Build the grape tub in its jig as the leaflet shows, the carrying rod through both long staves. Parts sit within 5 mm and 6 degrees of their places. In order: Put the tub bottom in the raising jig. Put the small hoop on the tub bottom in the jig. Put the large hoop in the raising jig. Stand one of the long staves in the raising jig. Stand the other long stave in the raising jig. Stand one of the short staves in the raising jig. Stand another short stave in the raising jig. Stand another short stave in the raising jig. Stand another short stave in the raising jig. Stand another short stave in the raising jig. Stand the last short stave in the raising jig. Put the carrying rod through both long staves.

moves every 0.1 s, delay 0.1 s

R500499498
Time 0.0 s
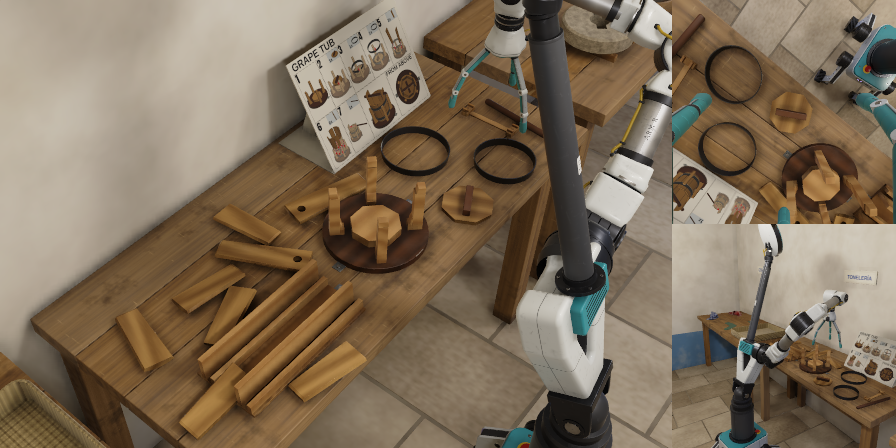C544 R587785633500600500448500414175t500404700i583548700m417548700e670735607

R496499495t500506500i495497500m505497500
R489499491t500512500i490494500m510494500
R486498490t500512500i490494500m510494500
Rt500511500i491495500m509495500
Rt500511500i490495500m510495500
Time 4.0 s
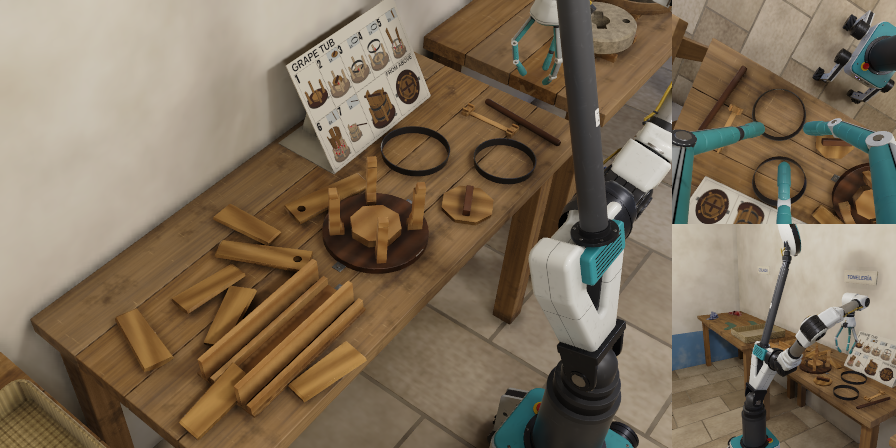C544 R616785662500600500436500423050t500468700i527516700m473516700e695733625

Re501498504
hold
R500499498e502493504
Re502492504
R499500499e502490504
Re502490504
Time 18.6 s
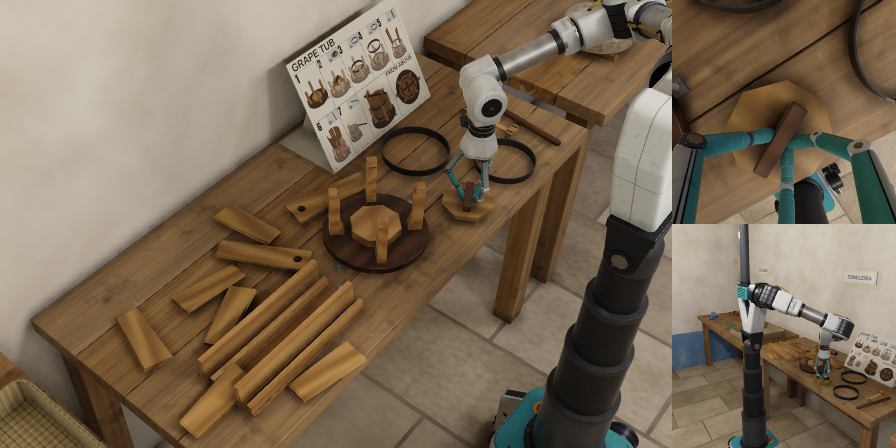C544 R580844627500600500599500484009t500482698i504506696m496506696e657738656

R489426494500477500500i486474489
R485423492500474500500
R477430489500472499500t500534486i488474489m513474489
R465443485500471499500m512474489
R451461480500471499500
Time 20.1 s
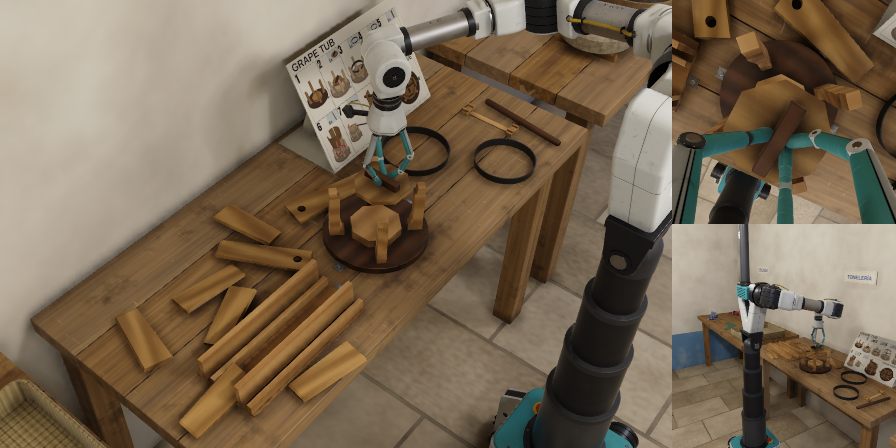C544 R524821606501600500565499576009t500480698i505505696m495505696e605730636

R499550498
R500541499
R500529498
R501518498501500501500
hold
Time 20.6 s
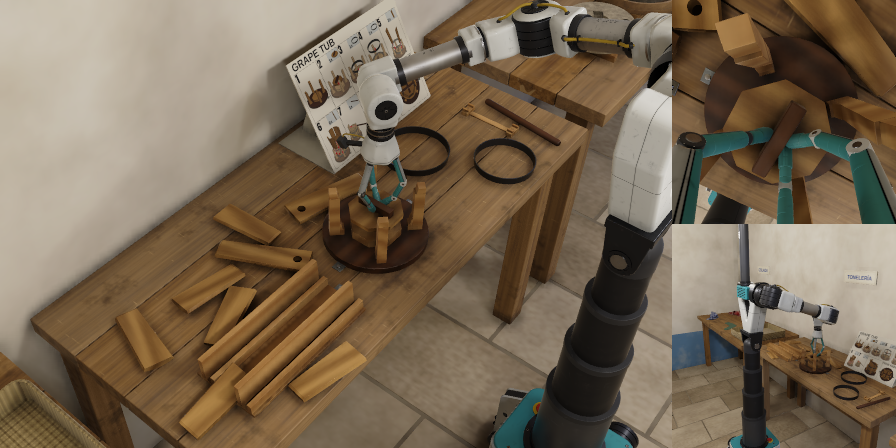C544 R523836606501600499564500577009t500480698i505505696m495505696e604738632

Rt500536485i491474490
hold
R500499499
hold
R500499499
R501502499
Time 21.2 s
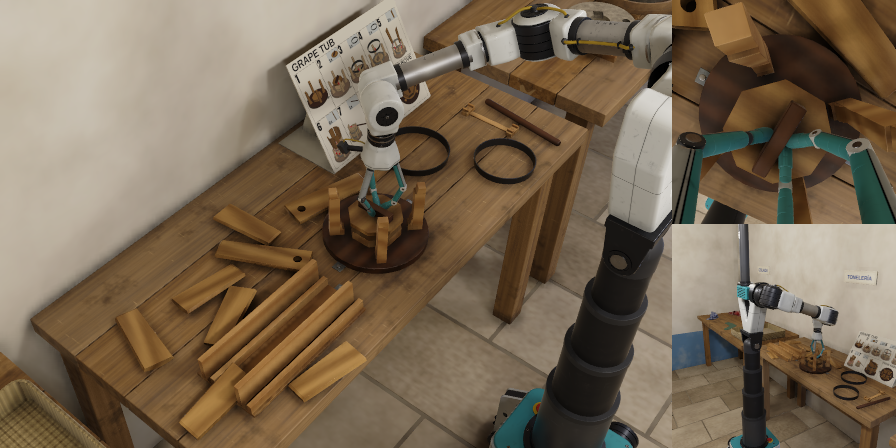C544 R523838606500600500564500577009t500480698i505505696m495505696e604739632

R501506500
R501510500
R501512500500499501500
R501510499
R501506499
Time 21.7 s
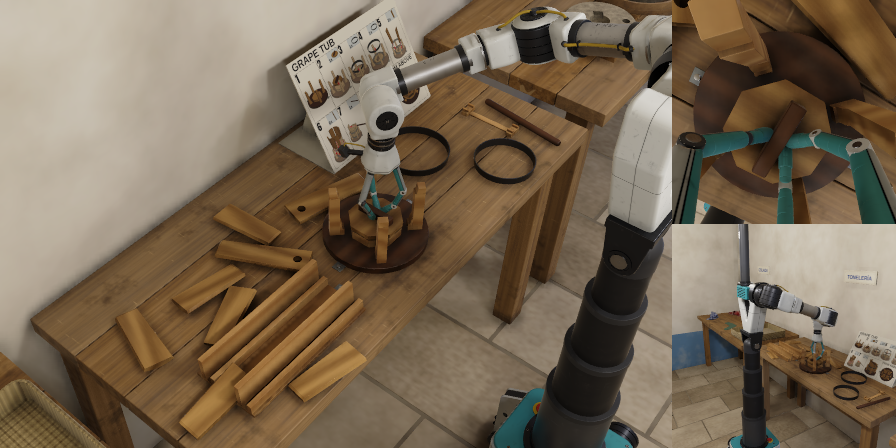C544 R524842606500600500564500577009t500480698i505505696m495505696e605741631

hold
R500500499
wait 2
R500499499t500528489i489487494m511487494
Rt500510497i498493498m502493498
Rt500499500i501500500m499500500
Rt500498500
Rt500498500i502500500m498500500
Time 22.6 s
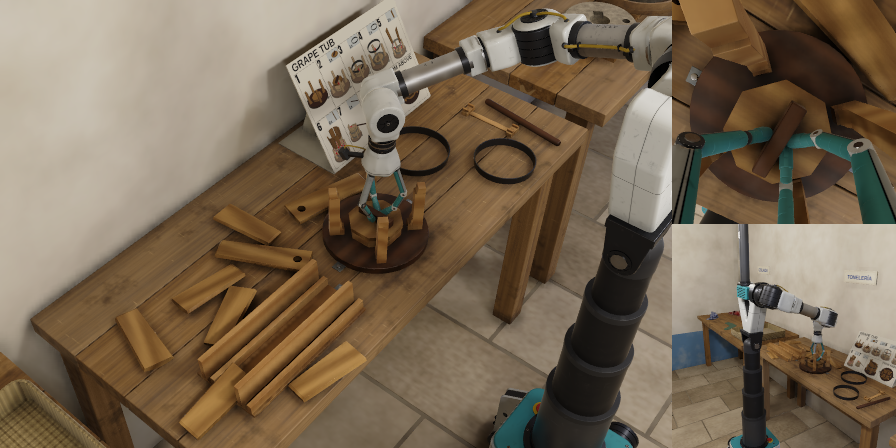C544 R524843606499600500564500577014t500477698i506507697m494507697e605741631

Rt500498500i502500500m498500500
Rt500495500i508503500m492503500
Rt500489501i520509502m480509502
Rt500485501i522511502m478511502
Rt500490501m485508502
Rt500497500i507503501
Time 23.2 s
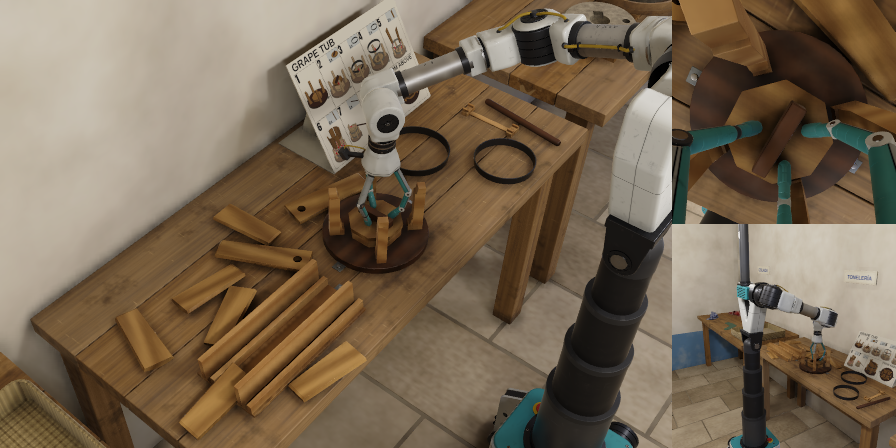C544 R523843606499600500564500577059t500461700i530518699m470518699e605741631

Rt500502500m498501501
hold
R501498498m499500500
hold
R501497499
R500497499
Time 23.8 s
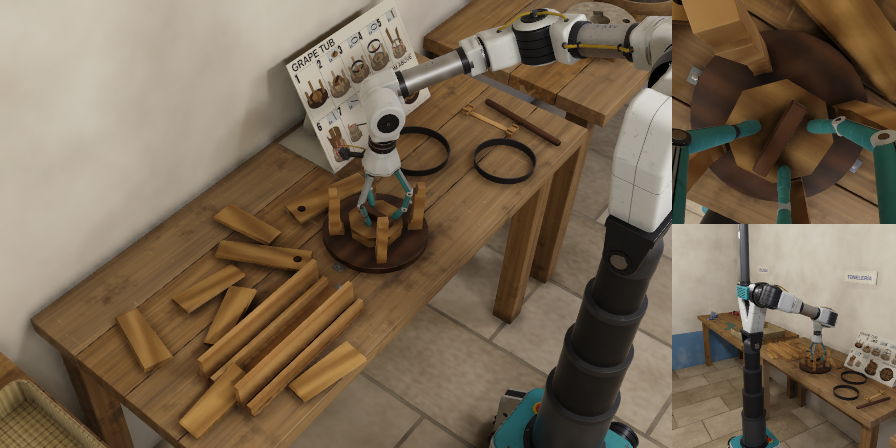C544 R524843606499600500564500577060t500463700i531518699m469518700e605741631

R500494499
R500489499t500497500i502502500m498501500
R500475499t500492500i507504500m493504500
R500460499t500498500i502501500m498501500
R500443499t500495500i505503500m495503500
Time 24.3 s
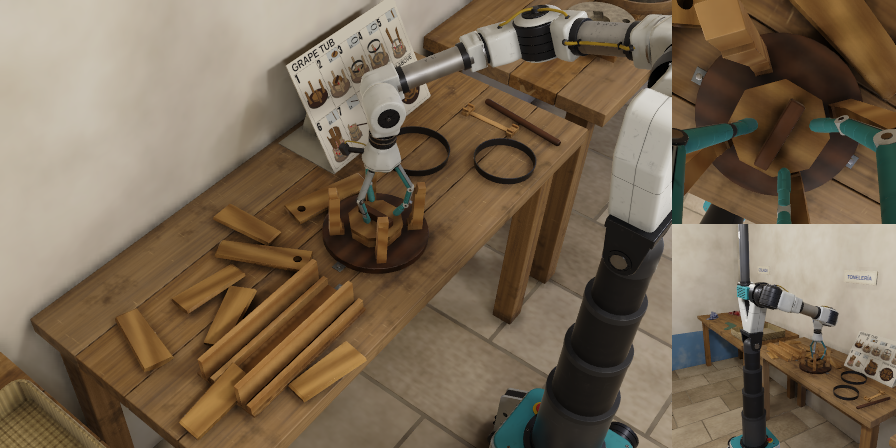C544 R524834606499600500564500577069t500459700i536520699m464521700e605738633

R502432499t500491500i508505500m492504500
R507430503t500486500i513507500m487507500
R515436509t500484500i514508500m486508500
R529453519t500484500i515508500m485509500
R542468529t500484500i515509500m485509500
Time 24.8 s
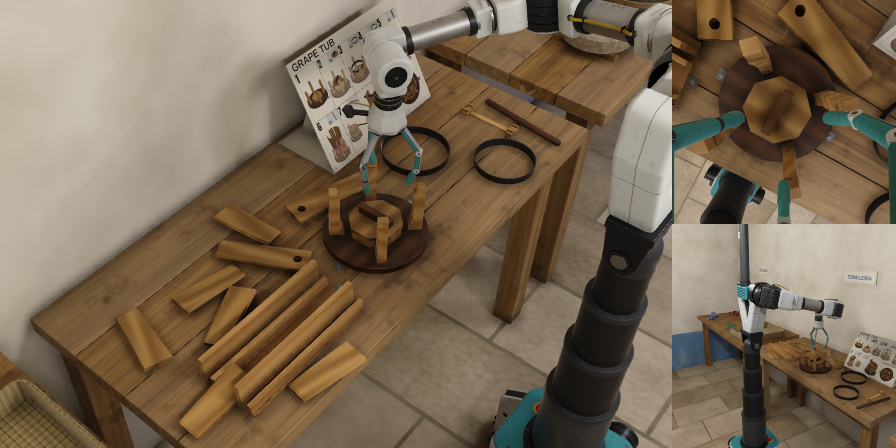C544 R529810610499600500564500577117t500435700i556532700m444532700e610725642

R554483538t500484500i515509500m485509500
R561492544t500484500i514508500m486508500
R565497546t500484500i514508500m486508500
R566499547t500484500i514508500m486508500e570491528
R567499547
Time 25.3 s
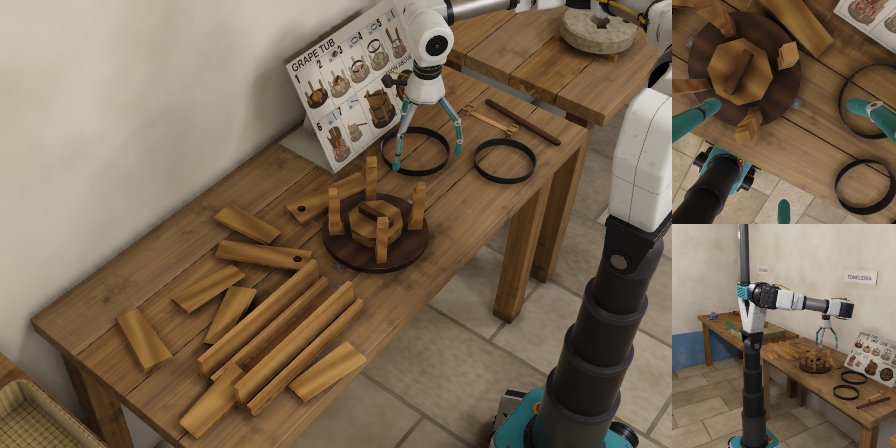C544 R554807629499600500564501577174t500407700i581547700m419547700e635722656

R567499547
R567499546
R567499546
R566499547
R566499547
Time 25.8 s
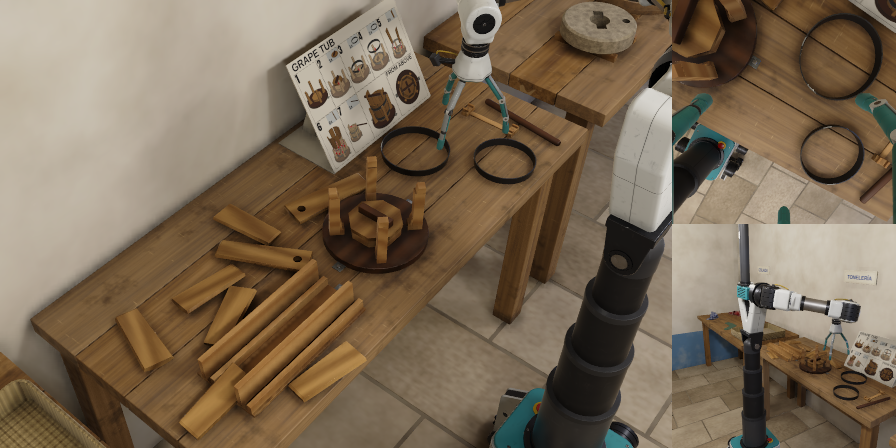C544 R579807647499600500564501577175t500405700i583548700m417548700e666718661

R565500547
R563503545500501499500
R555513538
R544527530500500499500
R529546519e516508495
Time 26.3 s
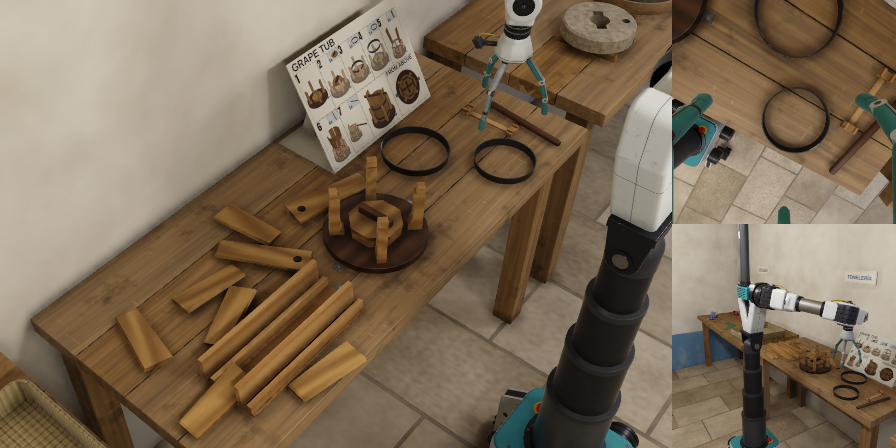C544 R604813665500600500564501577175t500405700i583548700m417548700e689717658

R516561511e500515498
R507569504e488520500
R502569500
R501555499
R501540498
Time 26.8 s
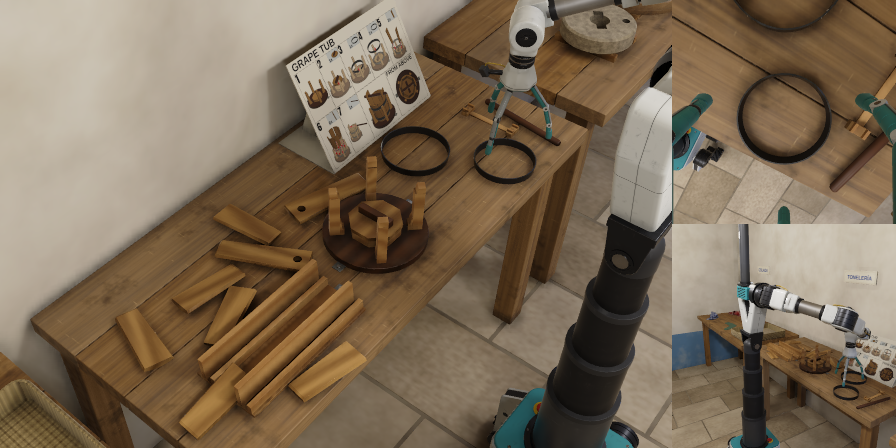C544 R607837667501600499564500577175t500405700i583548700m417548700e685724658

R501522498
hold
hold
hold
hold
R500504499
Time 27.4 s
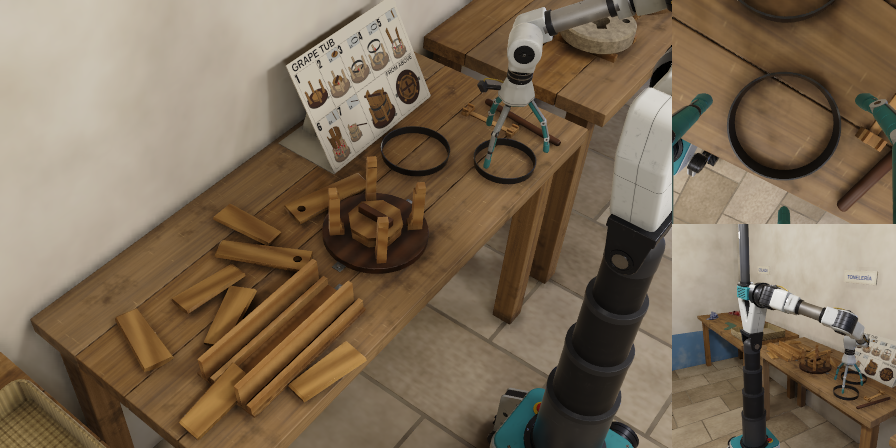C544 R607843667500600500564500577175t500405700i583548700m417548700e684727658

R500510499
R500517498
R500522498
R500524498
R500522498
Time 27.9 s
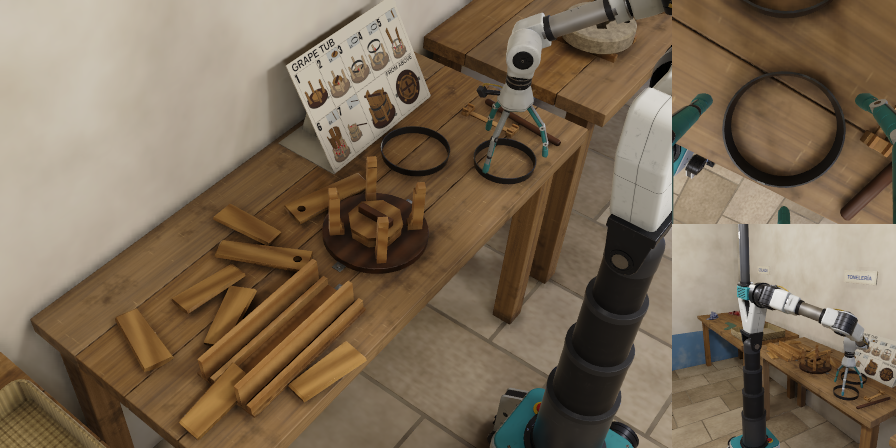C544 R607849667500600500564500577175t500405700i583548700m417548700e682730658

R501517498
R500510498
R500505499
hold
hold
